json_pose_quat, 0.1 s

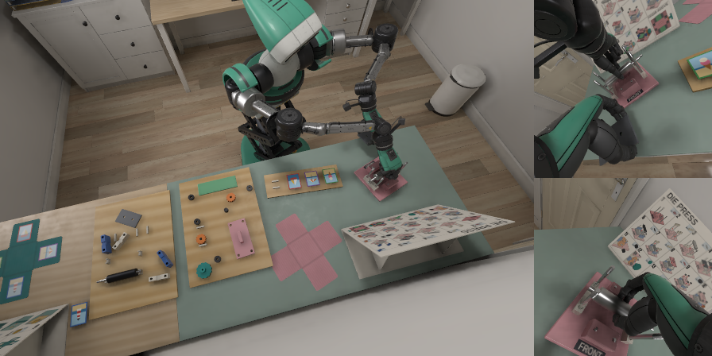R 687 72 70, 3 -1 -100, 100 -7 3, 24, tips 15 27 124, 24 66 125, 6 66 125, -10 43 56, -22 42 51. L 520 130 71, 0 0 -100, -100 9 0, 53, tips 15 -11 125, 23 -79 126, 6 -79 125, -10 -43 56, -22 -42 51. Base. Camera 793 -582 1021, -36 24 -90, 61 79 -4
{"right": {"position": [0.687, 0.072, 0.070], "rotation": [0.014, 0.732, 0.681, 0.010], "gripper": 0.024, "thumb": [0.015, 0.027, 0.124], "index": [0.024, 0.066, 0.125], "middle": [0.006, 0.066, 0.125], "ring": [-0.010, 0.043, 0.056], "little": [-0.022, 0.042, 0.051]}, "left": {"position": [0.520, 0.130, 0.071], "rotation": [0.000, -0.675, 0.738, -0.002], "gripper": 0.053, "thumb": [0.015, -0.011, 0.125], "index": [0.023, -0.079, 0.126], "middle": [0.006, -0.079, 0.125], "ring": [-0.010, -0.043, 0.056], "little": [-0.022, -0.042, 0.051]}, "base": [0.000, 0.000, 0.000]}

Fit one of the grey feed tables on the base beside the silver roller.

{"right": {"position": [0.687, 0.071, 0.066], "rotation": [0.014, 0.732, 0.681, 0.011], "gripper": 0.009, "thumb": [0.018, 0.054, 0.114], "index": [0.022, 0.052, 0.121], "middle": [0.005, 0.052, 0.120], "ring": [-0.011, 0.043, 0.056]}, "left": {"position": [0.519, 0.130, 0.072], "rotation": [0.001, -0.675, 0.737, -0.002], "gripper": 0.038, "thumb": [0.015, -0.027, 0.122], "index": [0.022, -0.072, 0.124], "middle": [0.006, -0.070, 0.122], "ring": [-0.010, -0.043, 0.055], "little": [-0.021, -0.042, 0.051]}}
